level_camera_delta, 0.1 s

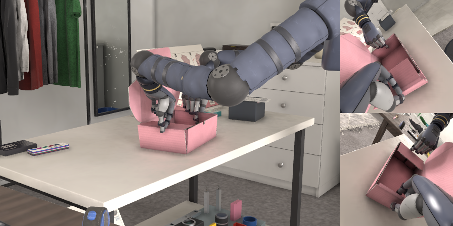R 96 364 1617, -2 100 -1, -50 -2 -86, 0, tips 14 40 123, 17 57 123, 7 46 60, -10 43 56, -22 42 51. L -13 336 1405, -1 100 0, -43 -1 -90, 0, tips 16 -28 124, 20 -35 112, 7 -44 65, -10 -41 58, -21 -40 52. Base. Camera 413, 0 21 98, 100 0 0

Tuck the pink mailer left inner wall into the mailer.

R502520498500499497501t506533483i504475487m500499502r500500500l500500500 L498519499499500499501t500494499i496479512m500500500r500499500l500500500 B500500500
